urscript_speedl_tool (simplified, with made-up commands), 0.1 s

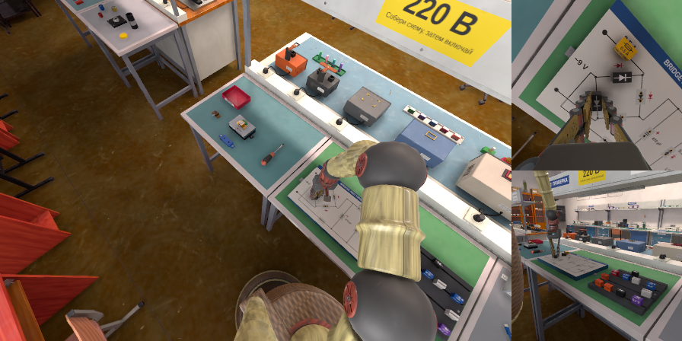R 296 1000 372, 0 100 -1, 100 0 -2, 19. Base. Camera 1053, 0 89 45, 100 0 0

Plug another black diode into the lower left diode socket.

speedl(in_tool([0.000, 0.000, 0.000, 0.00, 0.00, 0.00]), a=5)
rq_move(193)
set_base([0.000, 0.000, 0.00])
